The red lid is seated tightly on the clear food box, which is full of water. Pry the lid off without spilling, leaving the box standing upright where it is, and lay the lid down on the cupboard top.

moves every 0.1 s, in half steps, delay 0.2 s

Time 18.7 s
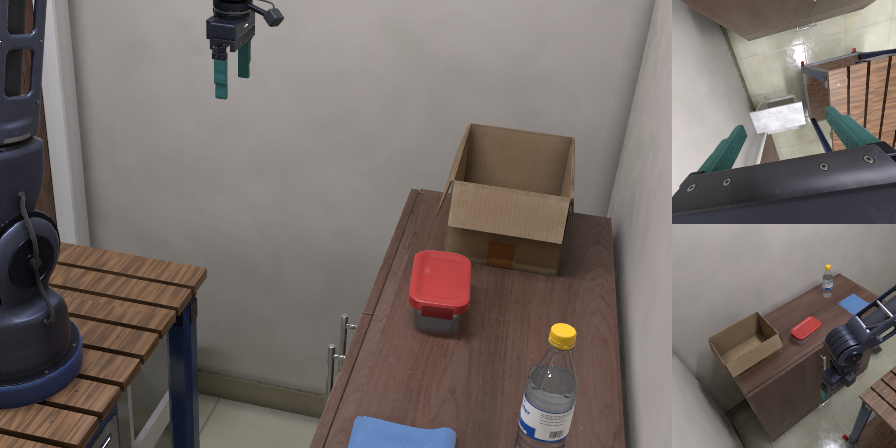C529 R468645631500600500477500403110e410531534

hold
R513502488500494500500
R534506467500484500500
R561510444500470500500
R581514425500460500500
R594516413500454500500
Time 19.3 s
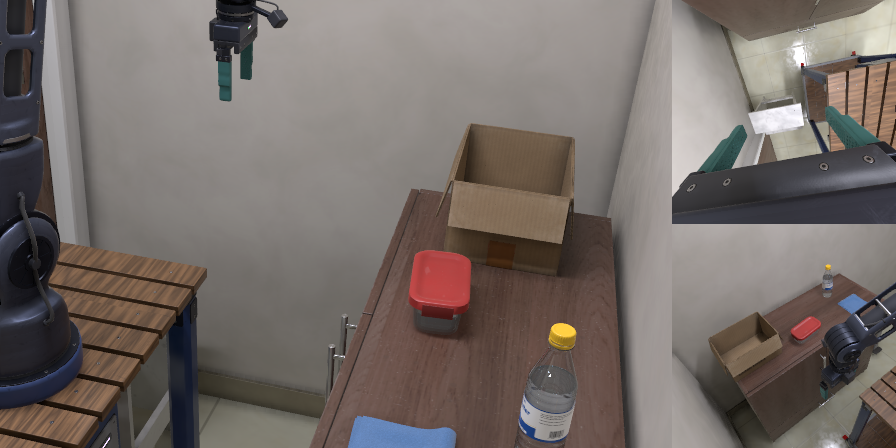C529 R472645628500600500483500401110e411531533

R601518407500450500500
R603518404500448500500
R602518402500448500500
R603518404500450500500
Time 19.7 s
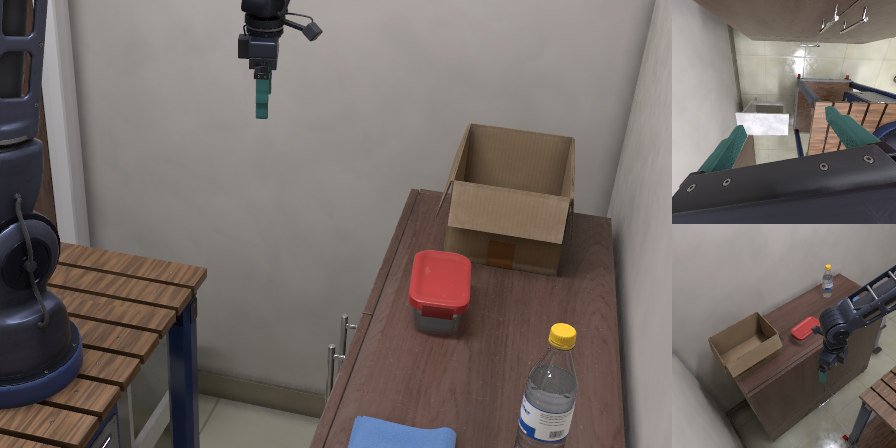C529 R487648614500600500509500400110e413531531

R603518404500450498500
R605518404500450498500
R605518404500448498500
R603520404498448500500
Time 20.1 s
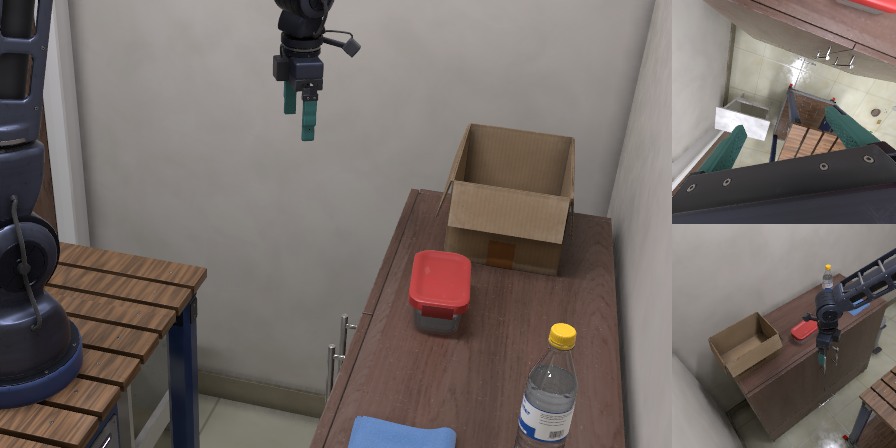C529 R503651599500600501536501407110e417531531

R603520404498448500500
R603520404498450500500
R603518404500450498500
R603518404500450498500e555514507
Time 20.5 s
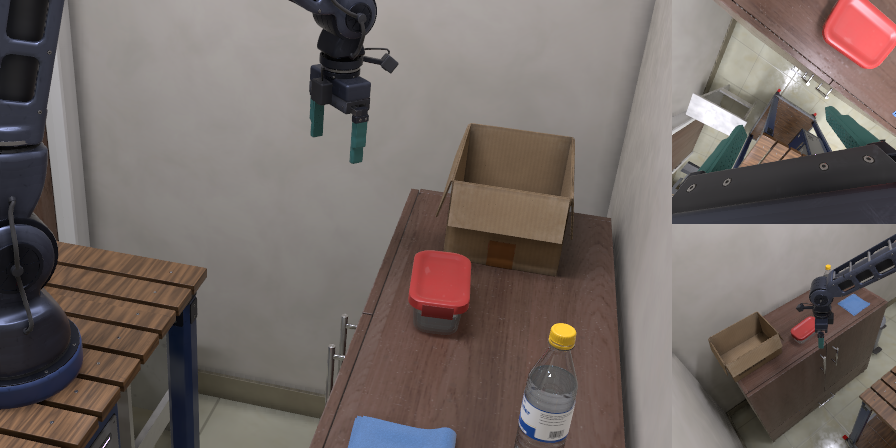C529 R517654586499600500558500419110e422532531

R603518404500448498500e559516507
R603520406500448500500
R603522404500448500500
R599534407500450500500
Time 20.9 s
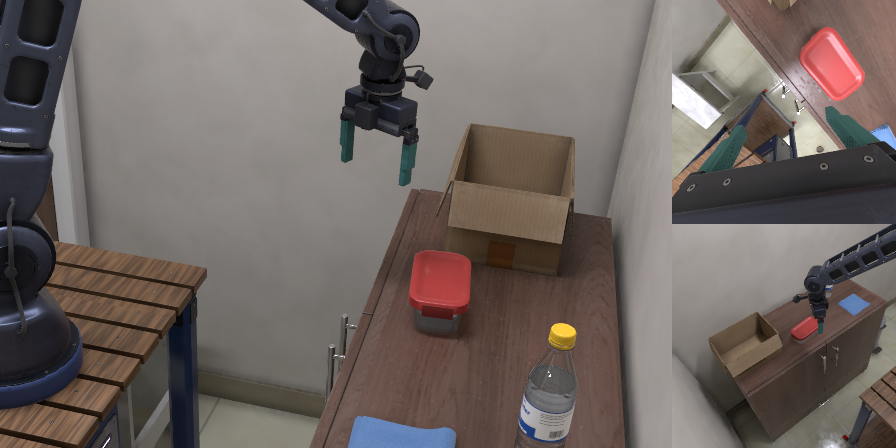C529 R536657569500600500580500441110e434535532

R594554411500450498500
R581576423500452498500
R569598437500456498500
R554600451500462500500
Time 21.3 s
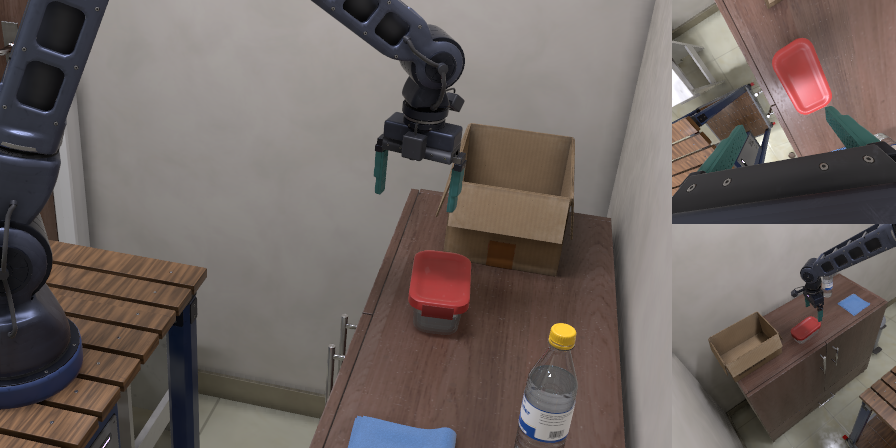C529 R551664555500600500594500465110e447539532

R541594460500468500500
R529568472500478500500
R514544486
hold
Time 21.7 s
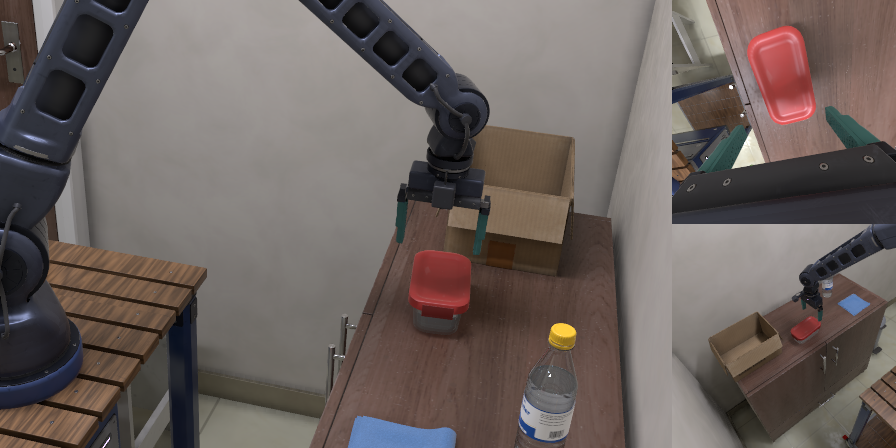C529 R558679548499600500599501483110e460545531

hold
hold
hold
R504530501e516510512
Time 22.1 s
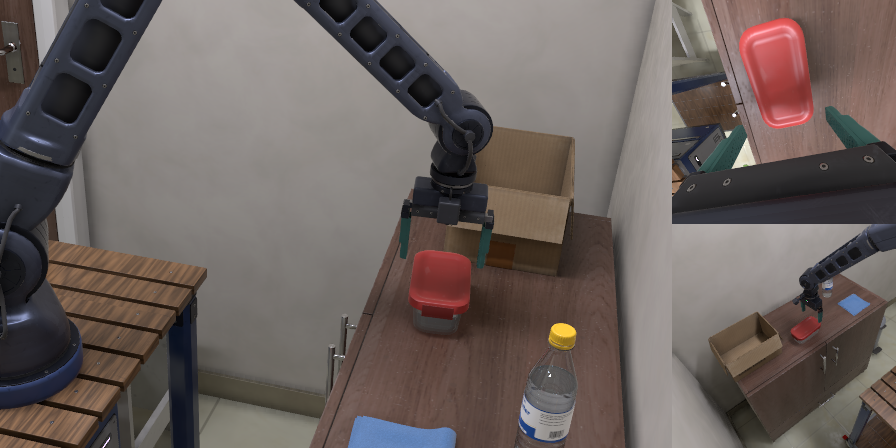C529 R559682547500600500599500485110e462546531

R506556503
R507580505
R504582503
R502576502
R500566500
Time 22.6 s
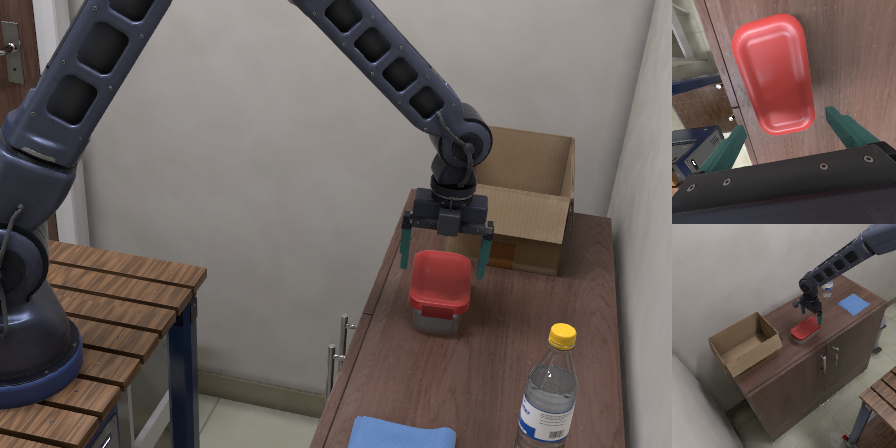C529 R560688548500600500599500485110e465549533

R500544500
R500524500
hold
R500502500500500498476
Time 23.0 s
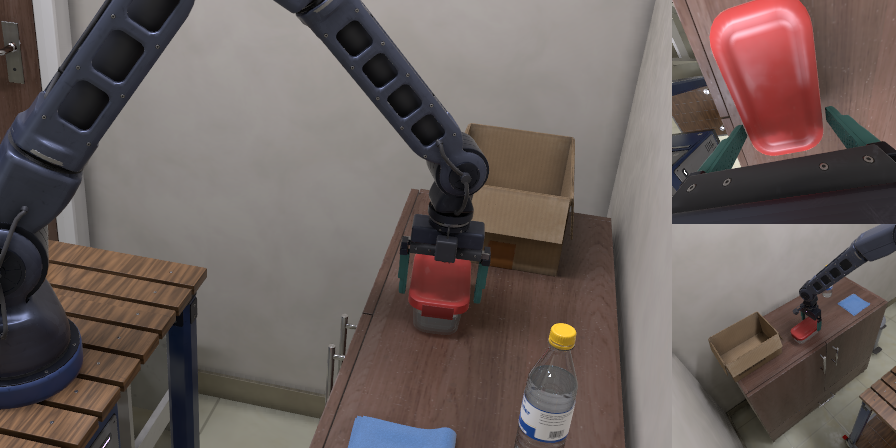C529 R560699548500600500599500485110e472553534

hold
hold
hold
hold
